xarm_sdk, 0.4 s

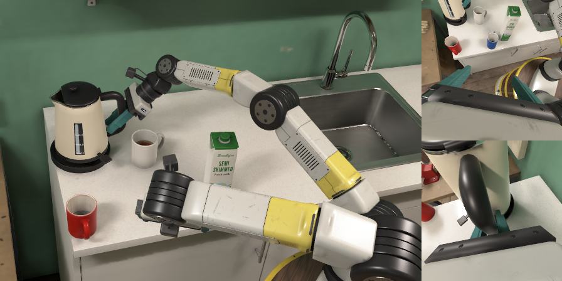R 899 -224 1011, 52 45 -73, 65 -76 0, 23. L 466 199 1248, 17 -53 -83, -95 -31 0, 110. Camera 151 921 2140, 26 -72 -65, -90 -43 11
right.set_servo_cartesian([899.1, -223.8, 1011.3, 179.6, -43.4, 41.2])
right.set_gripper_position(177)
left.set_servo_cartesian([466.0, 199.0, 1248.2, -179.7, -33.7, -72.3])
left.set_gripper_position(850)

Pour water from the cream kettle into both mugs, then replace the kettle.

right.set_servo_cartesian([900.4, -224.9, 1014.2, 179.8, -45.1, 40.1])
right.set_gripper_position(2)
left.set_servo_cartesian([465.9, 199.0, 1248.2, -179.8, -33.7, -72.3])
